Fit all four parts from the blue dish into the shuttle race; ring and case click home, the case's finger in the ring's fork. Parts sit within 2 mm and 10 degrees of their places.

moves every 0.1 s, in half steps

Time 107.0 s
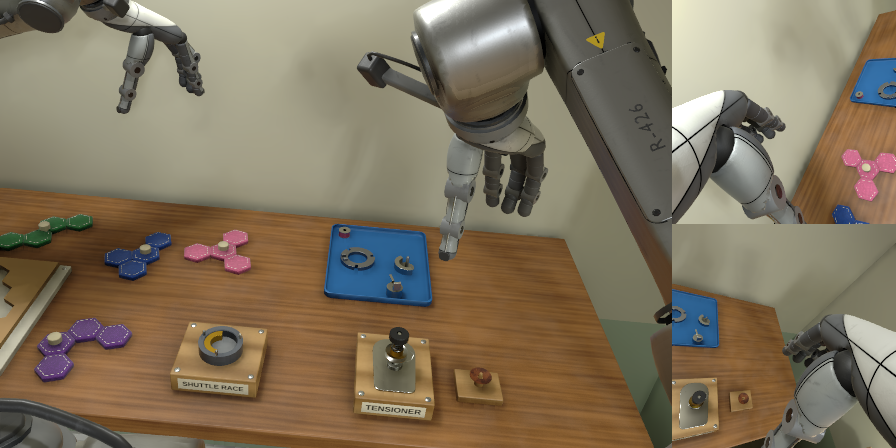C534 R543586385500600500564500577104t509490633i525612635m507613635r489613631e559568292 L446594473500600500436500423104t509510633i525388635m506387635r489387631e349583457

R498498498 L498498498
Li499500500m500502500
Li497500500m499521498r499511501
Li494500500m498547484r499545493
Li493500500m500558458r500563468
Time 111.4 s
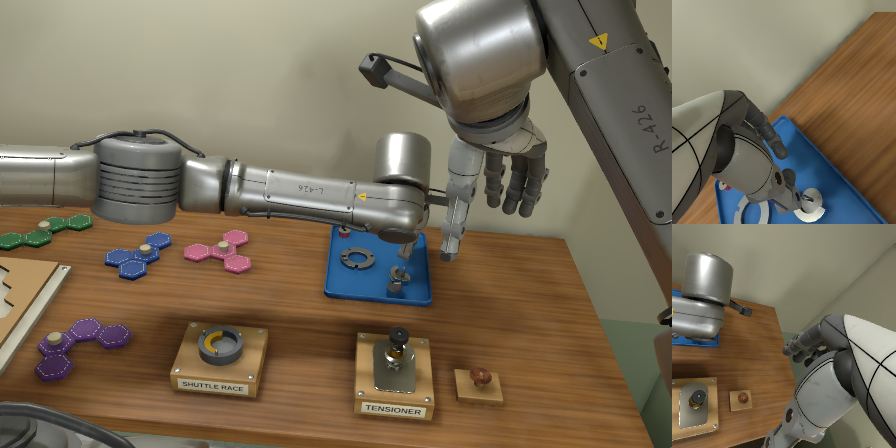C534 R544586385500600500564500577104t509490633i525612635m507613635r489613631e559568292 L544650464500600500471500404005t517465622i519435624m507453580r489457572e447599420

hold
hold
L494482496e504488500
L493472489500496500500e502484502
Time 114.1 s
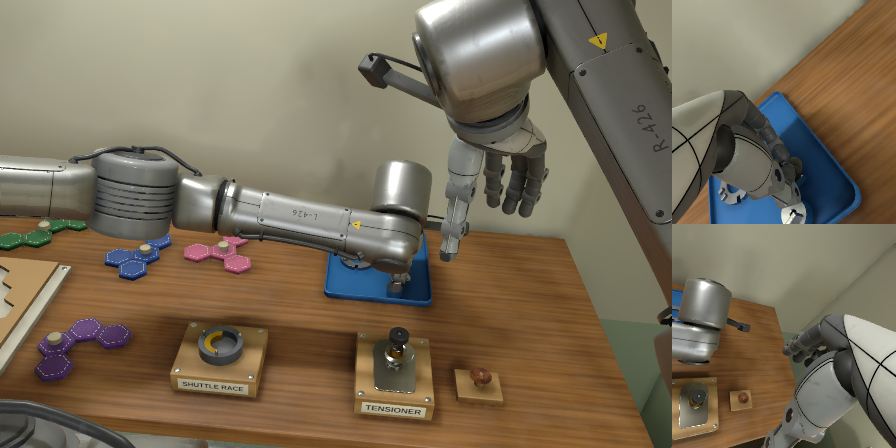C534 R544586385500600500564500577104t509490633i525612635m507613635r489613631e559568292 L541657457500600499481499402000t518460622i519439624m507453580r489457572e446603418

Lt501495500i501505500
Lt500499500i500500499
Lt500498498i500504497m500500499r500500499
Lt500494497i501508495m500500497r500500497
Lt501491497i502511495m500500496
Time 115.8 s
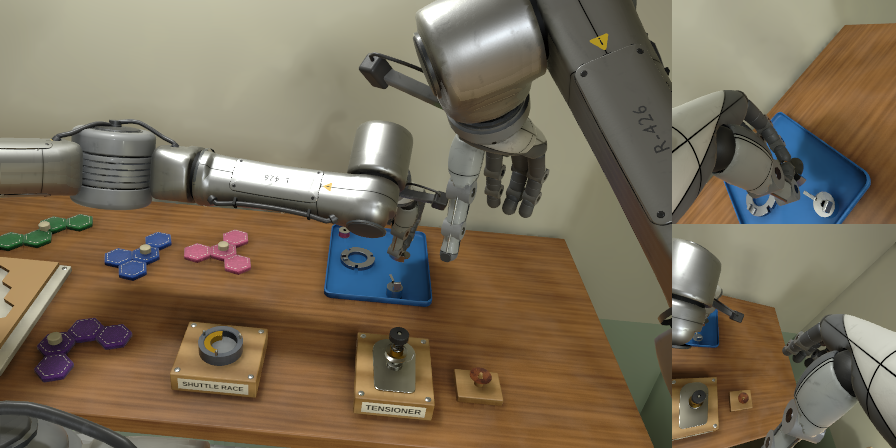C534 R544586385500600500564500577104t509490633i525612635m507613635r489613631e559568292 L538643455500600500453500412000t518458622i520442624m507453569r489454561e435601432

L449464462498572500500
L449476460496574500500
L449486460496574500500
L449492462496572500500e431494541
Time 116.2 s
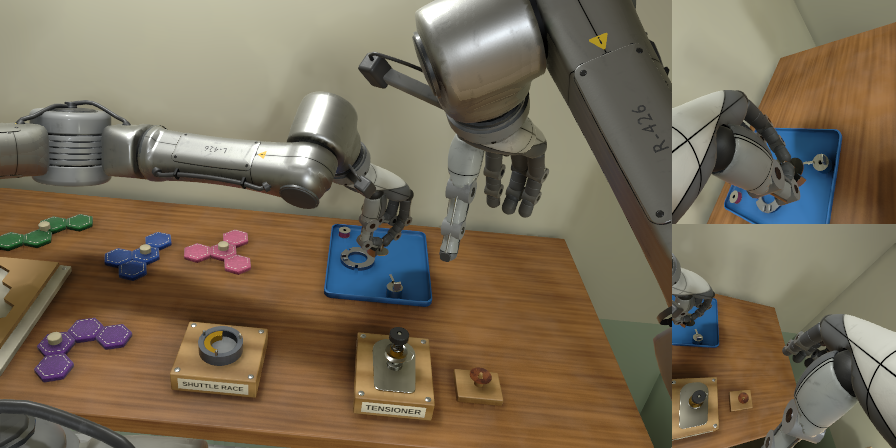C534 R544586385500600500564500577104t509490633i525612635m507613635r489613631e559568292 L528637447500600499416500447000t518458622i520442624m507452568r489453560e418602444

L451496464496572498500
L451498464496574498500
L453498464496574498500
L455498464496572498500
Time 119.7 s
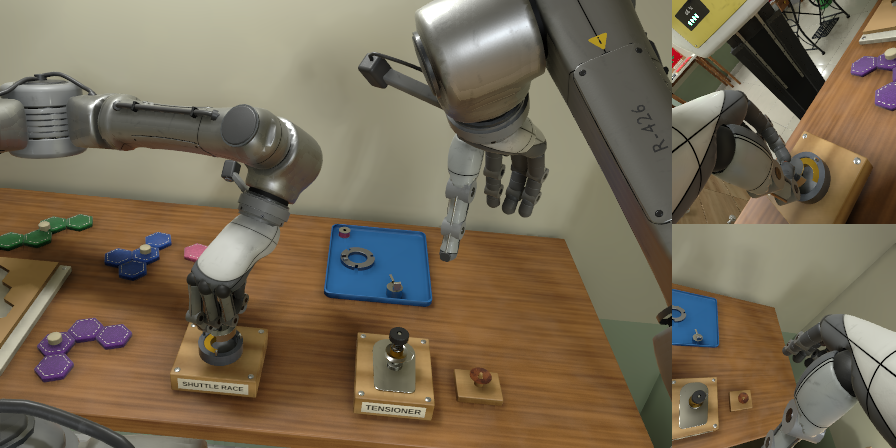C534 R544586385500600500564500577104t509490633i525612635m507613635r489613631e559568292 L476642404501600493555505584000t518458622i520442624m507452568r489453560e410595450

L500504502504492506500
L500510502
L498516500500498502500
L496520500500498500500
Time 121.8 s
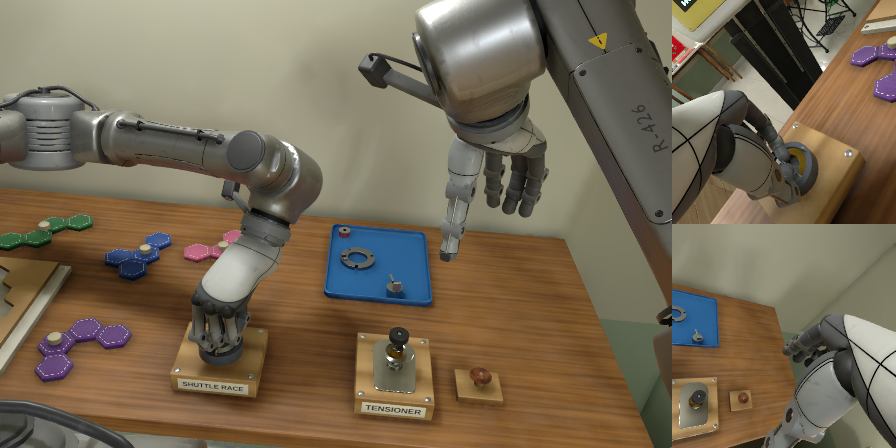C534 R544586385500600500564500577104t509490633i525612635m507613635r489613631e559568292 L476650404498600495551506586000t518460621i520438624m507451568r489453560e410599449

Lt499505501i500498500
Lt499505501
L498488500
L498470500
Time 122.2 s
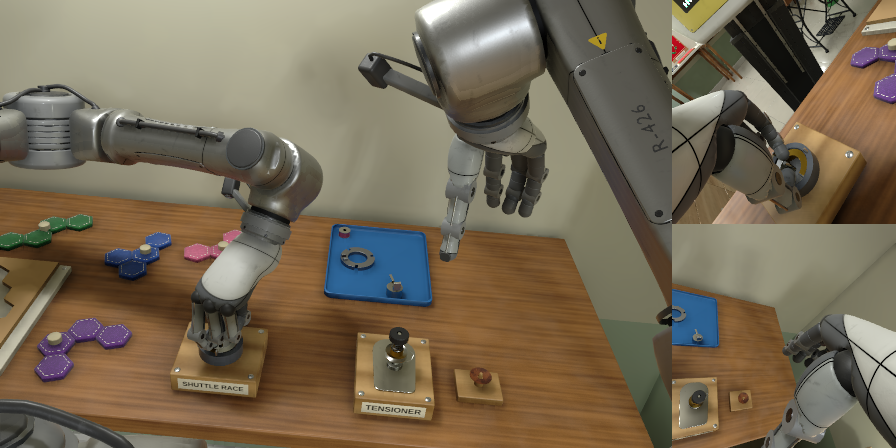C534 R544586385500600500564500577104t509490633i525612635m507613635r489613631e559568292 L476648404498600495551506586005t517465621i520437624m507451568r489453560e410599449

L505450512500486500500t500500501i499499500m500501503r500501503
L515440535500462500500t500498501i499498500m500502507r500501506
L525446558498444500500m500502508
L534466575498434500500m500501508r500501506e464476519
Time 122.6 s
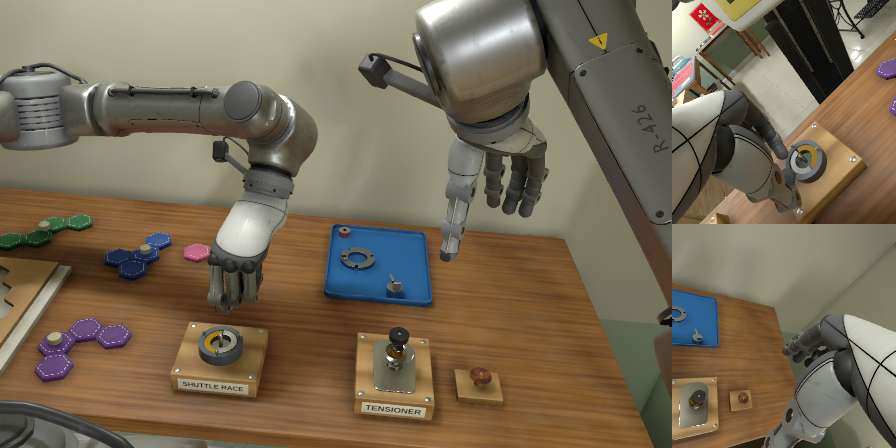C534 R543586385500600500564500577104t509490633i525612635m507613635r489613631e559568292 L480638413499600494525506597004t517464622i519435624m507453575r489454566e406593452

L538482579498430500500m500500502r500502505
L536492577500428500500m500500502
L532496571500428500500m500500502r500501502
L531498569500428500500
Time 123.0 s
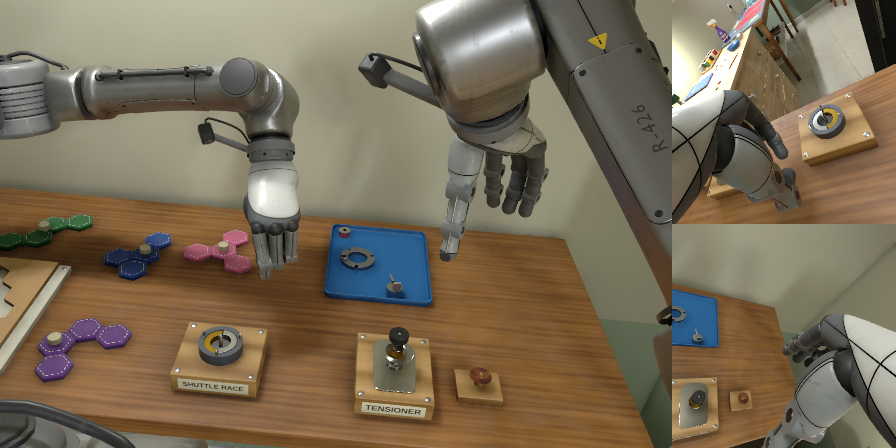C534 R544586385500600500564500577104t509490633i525612635m507613635r489613631e559568292 L488636428501600493474507596003t517464622i519434624m507454579r489457571e399591455

L531500567500428500500m500499502
L531500565500428500500e465492509
L531500563500428500500
L529498561502428500500
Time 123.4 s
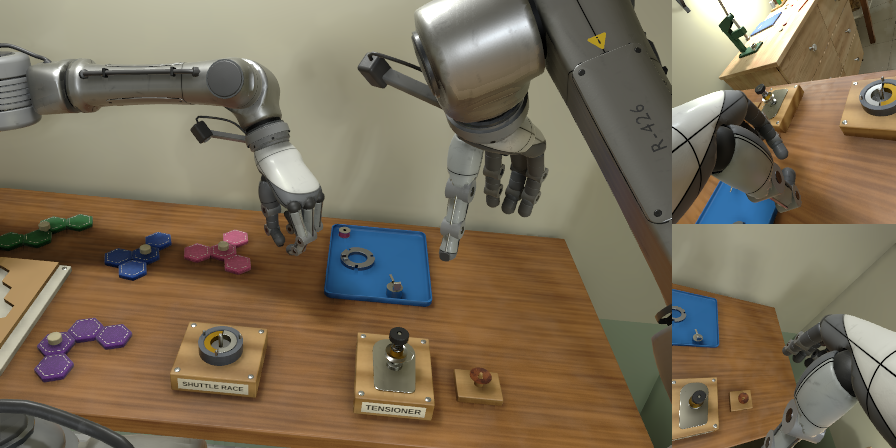C534 R543586385500600500564500577104t509490633i525612635m507613635r489613631e559568292 L495636442503600494430506571004t517464622i519434624m507453580r489457571e392590457

L529500561502428500500
L529498559502428500500
L529500561502428500500
L531498561502428500500
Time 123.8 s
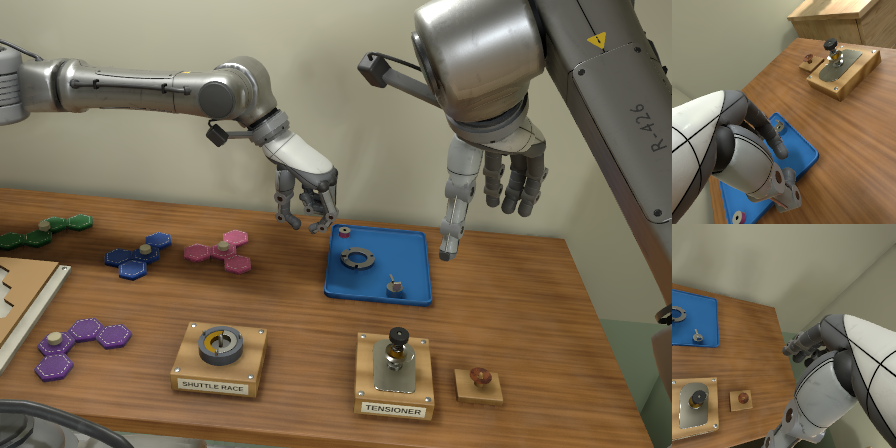C534 R543586385500600500564500577104t509490633i525612635m507613635r489613631e559568292 L501636455503600495404505527004t517464622i519434624m507453580r489457571e388588458

L533500561502428502500
L533500563502428502500
L535502565504428502500
L535504567504428502500
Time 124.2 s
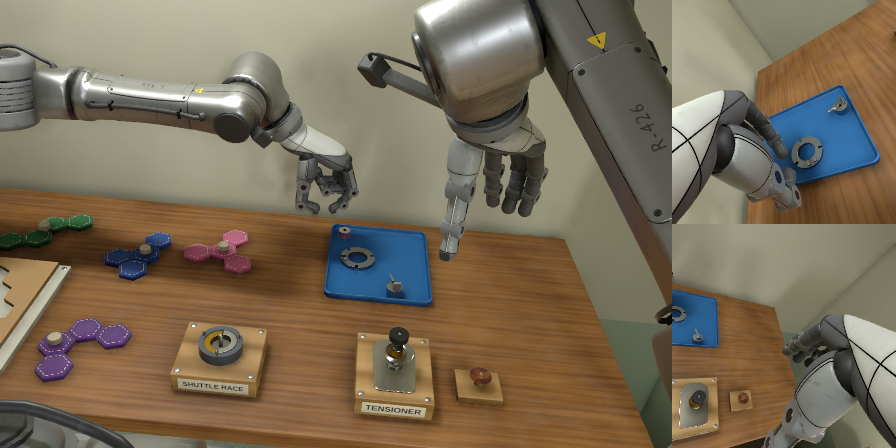C534 R543586385500600500564500577104t509490633i525612635m507613635r489613631e559568292 L509636469503600497403502476004t517464622i519434624m507453580r489457571e393589457

L539510569504428502500
L540520573504428502500
L537534567504432504500e581520466
L526550550504442504500e573522466
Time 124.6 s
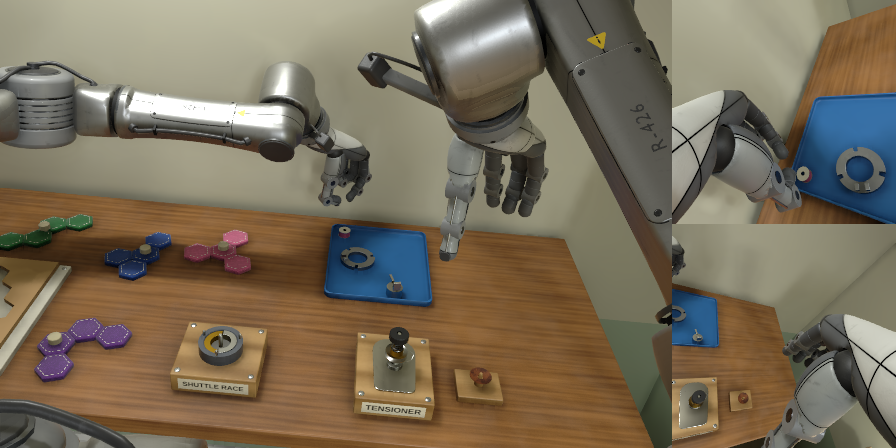C534 R544586385500600500564500577104t509490633i525612635m507613635r489613631e559568292 L516641484501600498426499433004t517464622i519434624m507453580r489457571e406592453

L516556529504458502500
L505548510504478500500
L498530500
L496514498
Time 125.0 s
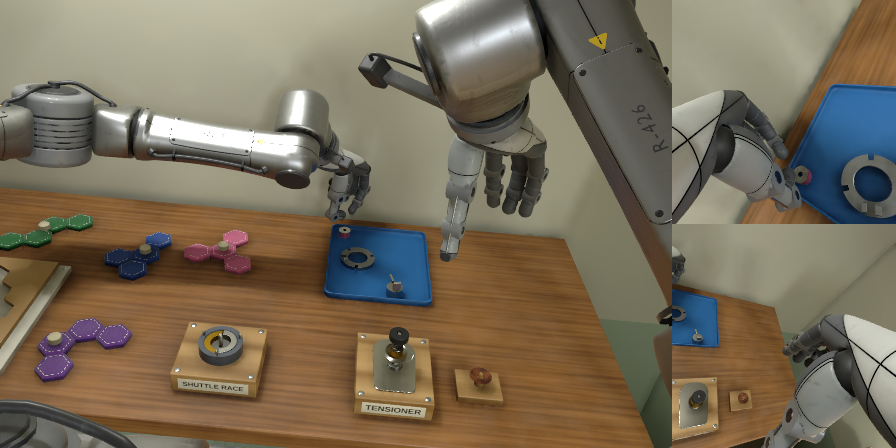C534 R543586385500600500564500577104t509490633i525612635m507613635r489613631e559568292 L518650487500600499436500423004t517464622i519434624m507453580r489457571e413597449

hold
hold
hold
L498510498t499503500i499497500
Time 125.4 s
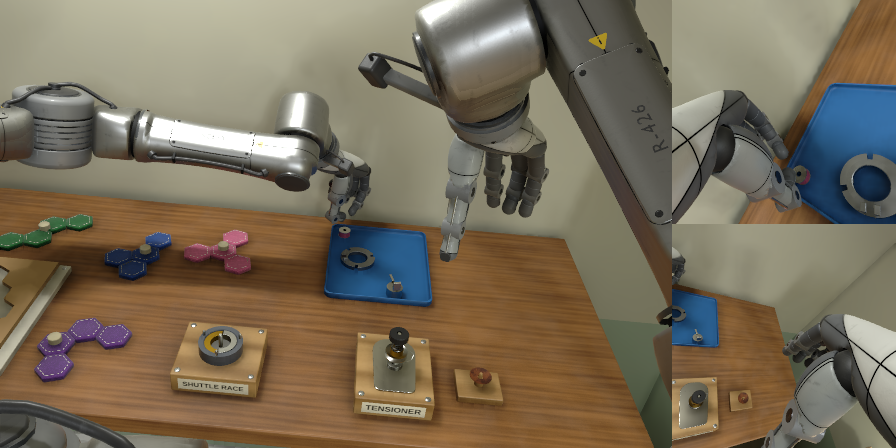C534 R544586385500600500564500577104t509490633i525612635m507613635r489613631e559568292 L518650486500600500436500423004t517464622i519434624m507453580r489457571e413597449

L498522498t499505500i499496500
L496530498
L496526500
L496520500
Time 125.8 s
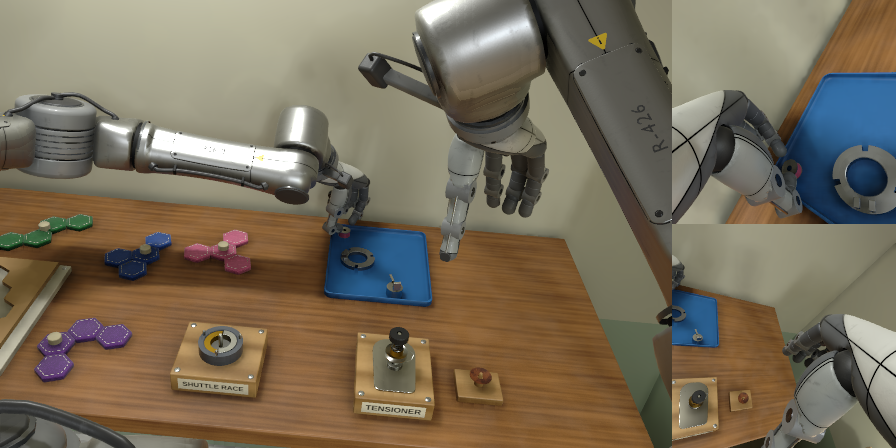C534 R544586385500600500564500577104t509490633i525612635m507613635r489613631e559568292 L518656486500600500436500423010t517468623i518431624m507453580r489457571e413600448

L498512498
hold
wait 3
Lt500498500i500503500
Lt501494500i501506500
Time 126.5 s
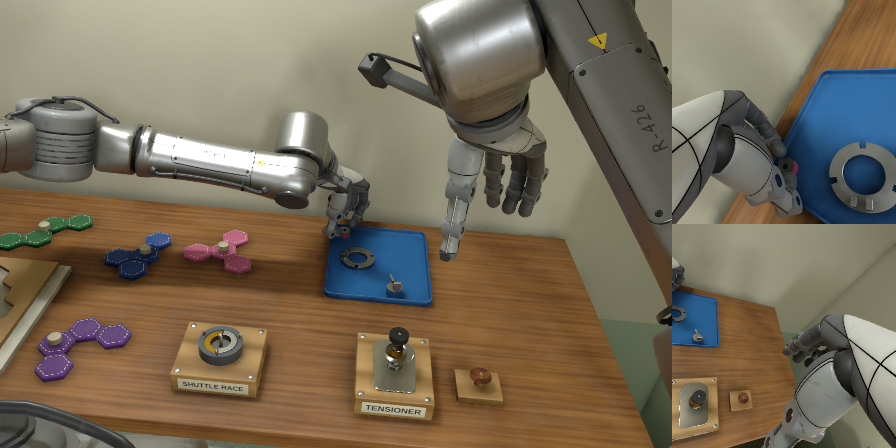C534 R544586385500600500564500577104t509490633i525612635m507613635r489613631e559568292 L518658486500600500436500423010t517468623i518431624m507453580r489457571e413601447

hold
Lt501494500i501506500
L496498500t500497499i500504498
Lt501495498i501506497m500500498r500500498
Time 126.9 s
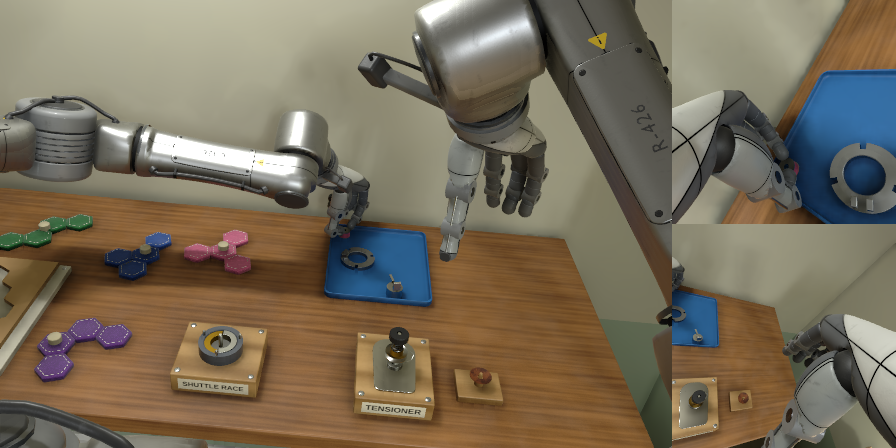C534 R543586385500600500564500577104t509490633i525612635m507613635r489613631e559568292 L518657486500600500436500423004t517464623i519435625m507453580r489457571e413601447

Li501505497m500500496r500500497
Lt501492497i501507497r500500497
L498498500t501491497i501508497m500500497r500500497
L498496500t501490497i501509497m500500497r500500497
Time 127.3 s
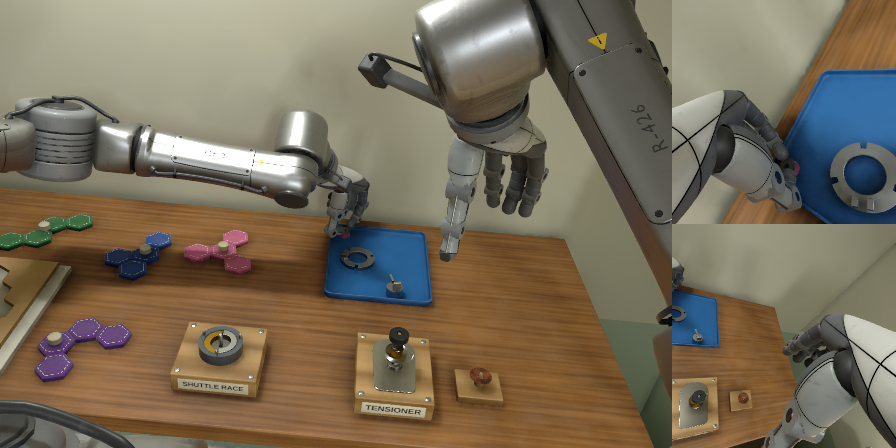C534 R544586385500600500564500577104t509490633i525612635m507613635r489613631e559568292 L518657486500600500436500423004t517465623i519436624m507453576r489457567e413601447

Lt501491497i501508497m500500497r500500497
Lt501492498i501507497m500500497r500499497
Lt501492498m500500497r500499497
Lt501492498m500500497
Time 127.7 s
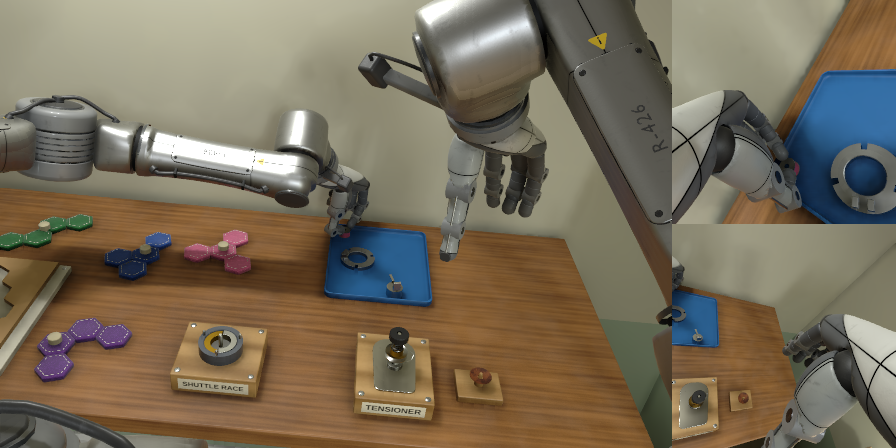C534 R544586385500600500564500577104t509490633i525612635m507613635r489613631e559568292 L518657486500600500436500423004t517464623i518435625m507453572r489456563e413601447

Lt501492497m500500497r500499498
L496494498
L496476498
L496456498500504500500
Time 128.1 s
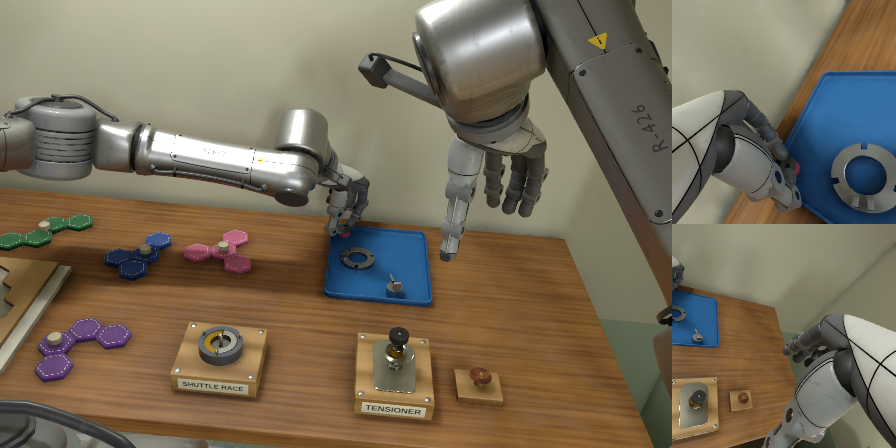C534 R544586385500600500564500577104t509490633i525612635m507613635r489613631e559568292 L518656486500600500436500423004t517464623i518435625m507453569r489455562e413600448

L491430487500516500500e486458519
L482418472500528500500
L468424445498542500500t501492497i502508496m500499499r500499499
L456444422498550500500t501491497i502509496
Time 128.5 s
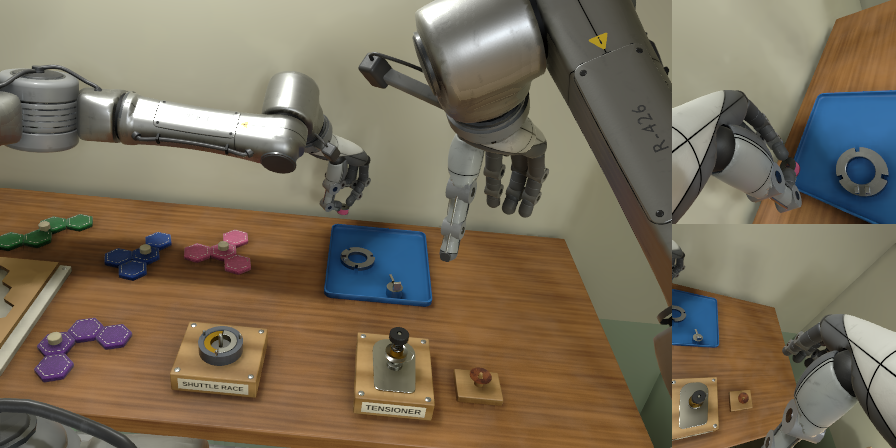C534 R544586385500600500564500577104t509490633i525612635m507613635r489613631e559568292 L515641480500600500423500436004t517464623i518435625m507452569r489454561e406592453

L447466410496556500500t501490496i502510495
L446484403496560500500t501488496i502512494
L446494399496564500500t501487496i502513494m500500499e436486517
L444498397496568500500t501486495i502514493e445484514
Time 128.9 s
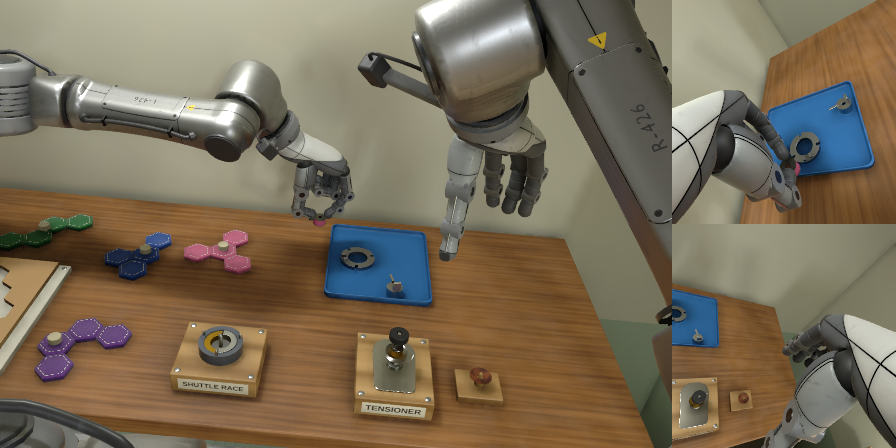C534 R543586385500600500564500577104t509490633i525612635m507613635r489613631e559568292 L505637461501600500404501473004t517464623i519435625m507452568r489454561e391590458

L444498399496568500500t501486495
L444500399496570500500t501486495
L446500397494570500500t502486495
L446500397494568500500t502486495
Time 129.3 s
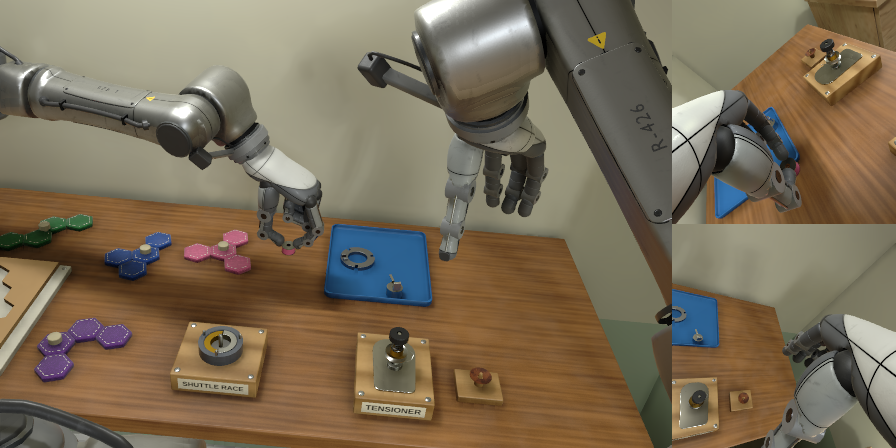C534 R543586385500600500564500577104t509490633i525612635m507613635r489613631e559568292 L494637441501600498402501521004t517464623i518436625m507452568r489454561e381587459

L446500397496564500500t502486494
L444500399496562498500t502486494
L444500397496558498500t502486494
L446502399496552500500t502486495
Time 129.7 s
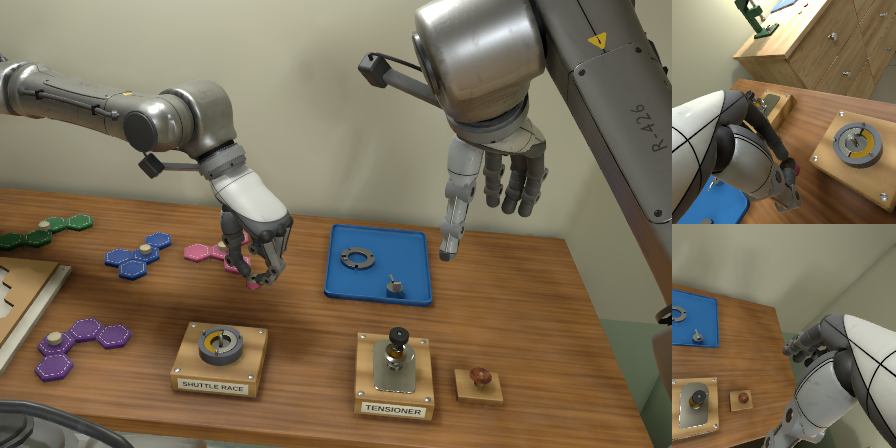C534 R543586385500600500564501577104t509490633i525612635m507613635r489613631e559568292 L483637420502600497421504561004t517464623i518435625m507452568r489454561e378587460

L453508410496544500500t501486495e508506499
L460514427496534500500t501486495
L476522454498520500500t501486495
L488526479t501488495i502512494
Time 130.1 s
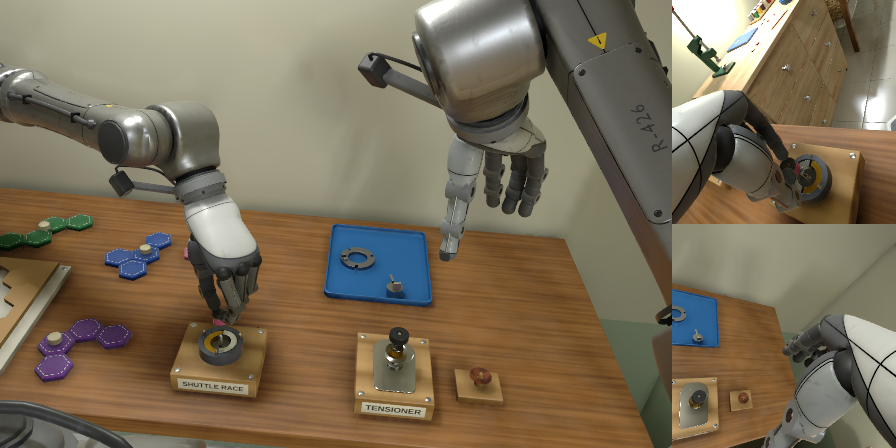C534 R543586385500600500564500577104t509490633i525612635m507613635r489613631e559568292 L475639405501600495437505578004t517464623i518435625m507452568r489454561e379589459

L496518494t501492497i502509496
Lt500493497i501507496
Lt500493498m500500501
Lt500493498
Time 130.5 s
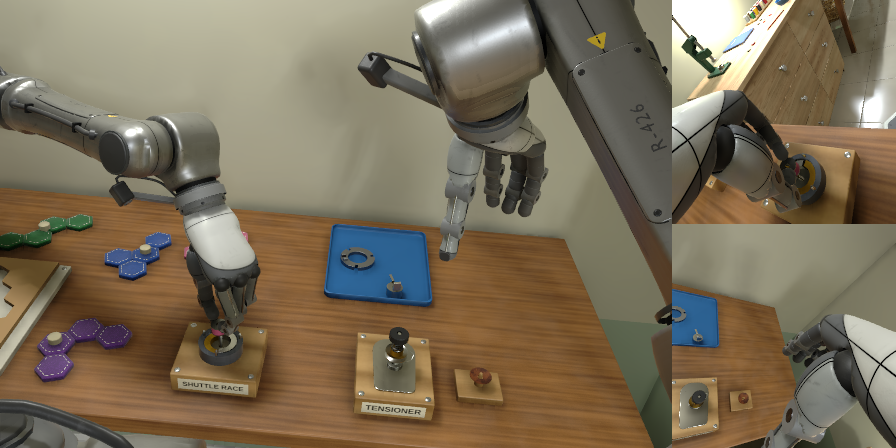C534 R543586385500600500564500577104t509490633i525612635m507613635r489613631e559568292 L475642405501600495438505578004t517464623i518435624m507452568r489454561e379590459

L498500500t500493497i501507497
L500502502498502504500
L502506502495502508500
L502510502
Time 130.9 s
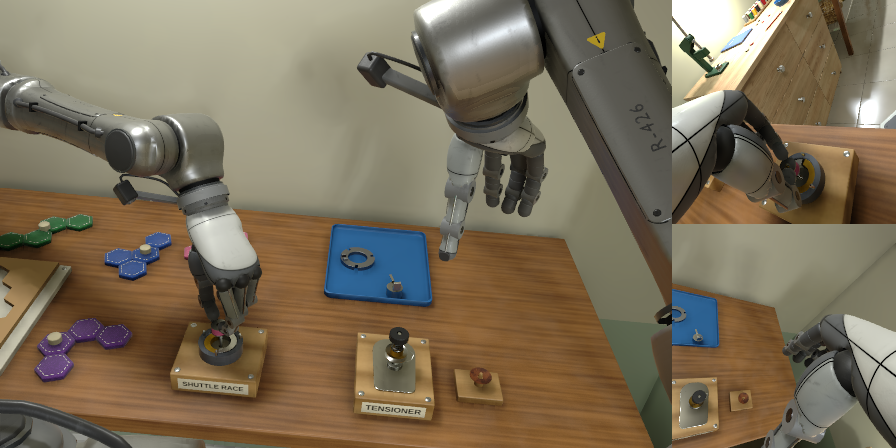C534 R543586385500600500564500577104t509490633i525612635m507613635r489613631e559568292 L475643405498600493438504579004t517464623i518435624m507452569r489454561e380591459

L500516500498500502500
L498518498
L498518498
L498516500
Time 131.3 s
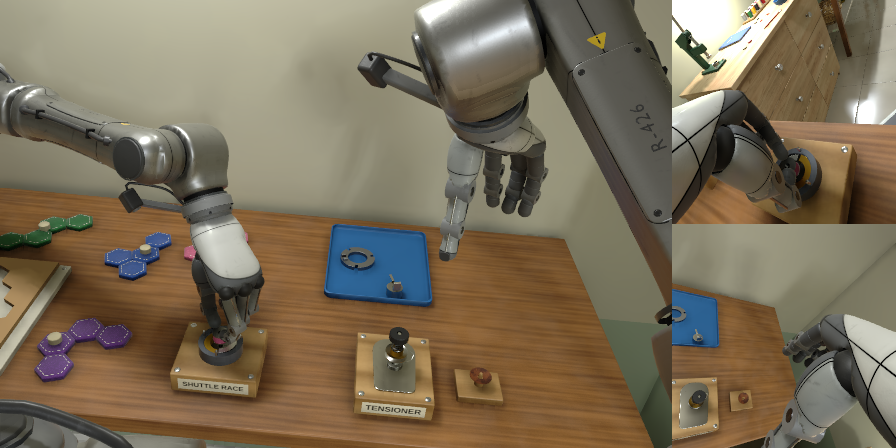C534 R543586385500600500564500577104t509490633i525612635m507613635r489613631e559568292 L475646405497600492438505579004t517464623i518435624m507452569r489454561e381593458

L498514500
L498510498
L498506498
hold
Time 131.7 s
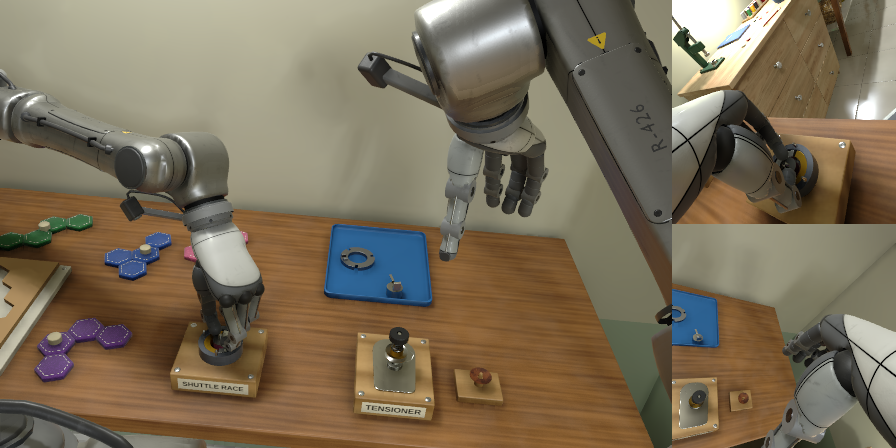C534 R543586385500600500564500577104t509490633i525612635m507613635r489613631e559568292 L475649405497600492438505579004t517464623i518435624m507452569r489454561e381594458

L496500500
hold
hold
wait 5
Lt500493498
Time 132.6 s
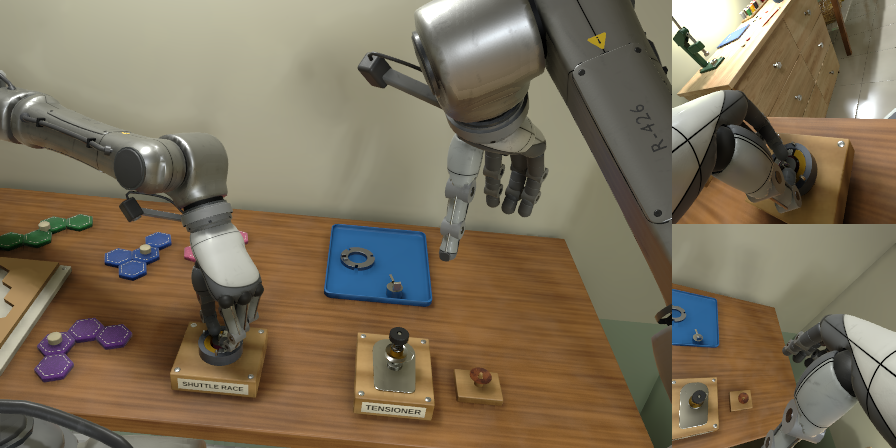C534 R543586385500600500564500577104t509490633i525612635m507613635r489613631e559568292 L475649405497600492438505579004t517464623i518435624m507452569r489454561e380595458

hold
Lt500494499i501506498
Lt500498499i500502499
L498496500t500501500i500499500
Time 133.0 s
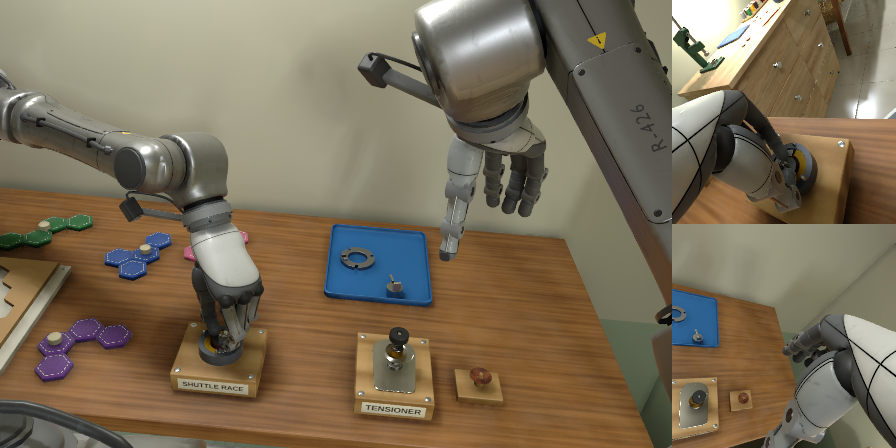C534 R543586385500600500564500577104t509490633i525612635m507613635r489613631e559568292 L475649405497600492438505579004t517464623i518435625m507452569r489454561e380595458

hold
L498494498t500502500i500498500
L498494498t500503500i500496500m500501503r500501503
L498490500t499506499i499494499m500501506r500502506
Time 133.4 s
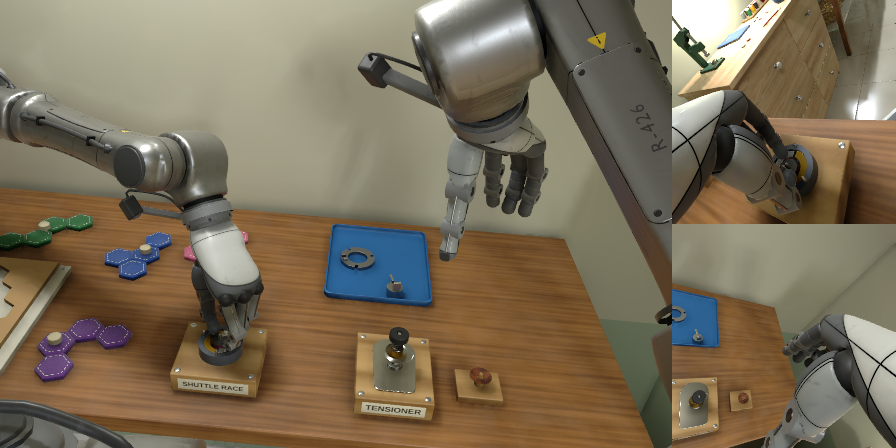C534 R543586385500600500564500577104t509490633i525612635m507613635r489613631e559568292 L475648405497600492438505579007t517466623i518433624m507452569r489454561e380594458

L498476500t499508499i499492499m500500506r500503507
L502460502500496500500t499510500i499491500m500500507r500501506
L518448524500482502500t498511500i499490500m500500506r500500504
L536450549500466502500t498511503i499489502r500500503
